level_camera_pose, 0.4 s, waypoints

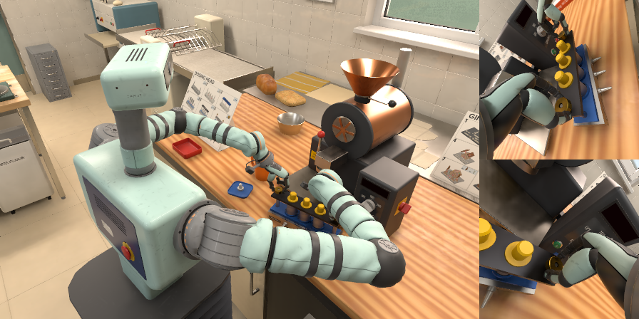R 304 747 751, 0 100 -1, 85 1 52, 12, tips 16 23 104, 12 58 105, 5 36 57. L 127 746 885, -1 100 0, -99 -1 13, 11, tips 12 -24 104, 15 -59 106, 6 -36 57. Base. Camera 870, -1 57 82, 100 1 0
R576687438500600499585501552012t500500500i500500500m500500500 L532686471499600500401499513011t500500500i500500500m500500500 B500500500

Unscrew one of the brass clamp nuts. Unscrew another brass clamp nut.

R576687438500600499515501599000t499527489i505471489m500500497 L532686471499600500426499433000t507474489i502529489m500499497
